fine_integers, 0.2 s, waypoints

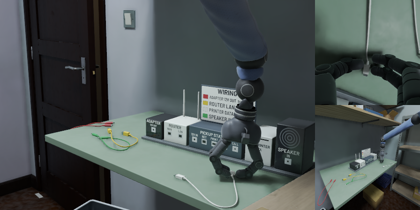R 771 -480 10, -8 12 -99, -72 67 14, 15, tips 0 -19 159, 15 18 160, -15 19 160. Base. Camera -67 -1240 474, 58 78 -22, 80 -60 0
77090,-47983,972,12360,-28474,-2175,1534,0,-1944,15908,1517,1821,15994,-1517,1859,16021,0,0,0

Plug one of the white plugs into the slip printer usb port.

77090,-47983,772,12508,-28767,-1173,985,0,-1638,15687,1517,1421,15860,-1517,1456,15886,-67,48,-3
